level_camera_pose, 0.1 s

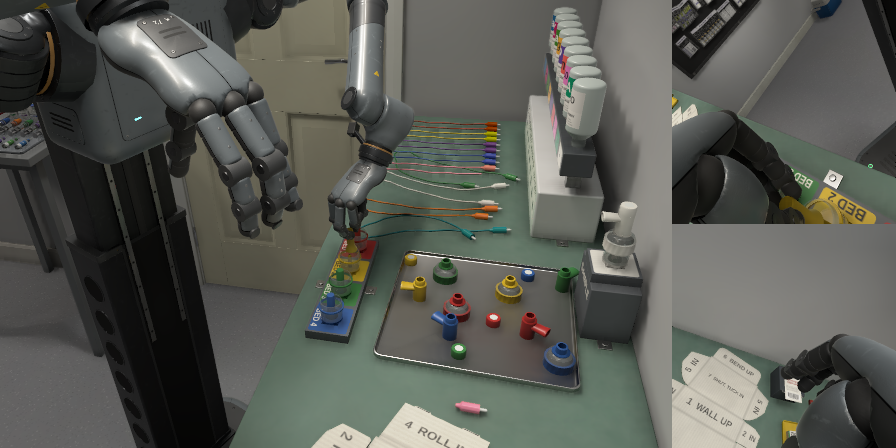R -98 223 423, 0 100 0, 79 0 -61, 96, tips 17 -13 122, 29 106 123, 6 107 125, -18 107 121. L 2 614 956, 1 100 0, 68 0 74, 5, tips 16 -34 123, 24 -57 125, 6 -55 124, -14 -42 57. Base. Camera 729, -2 53 85, 100 4 0
R476556356500600500579500439096t500500500i500500500m500500500r500500500 L500654489501600500568500574005t500500500i500500500m500500500r500500500 B500500500

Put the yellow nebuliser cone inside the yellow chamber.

R475556356 L500655489496600500567502574000t502489497i499507498m500503498r500501500
